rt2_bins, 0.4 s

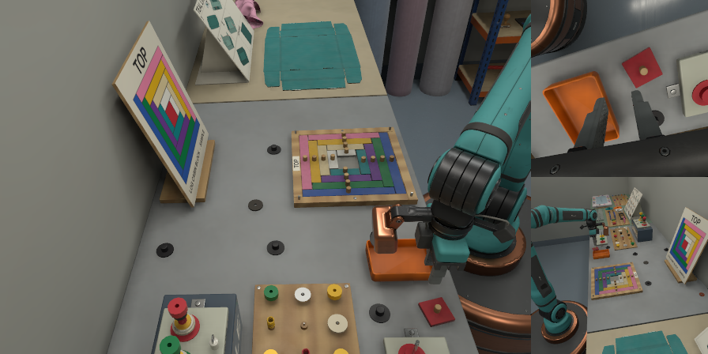R 385 418 84, 1 -1 -100, 5 100 -1, 30. Camera 638 907 767, 7 -74 -67, -100 -3 -6

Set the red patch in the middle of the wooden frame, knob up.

0 125 140 105 127 129 138 184
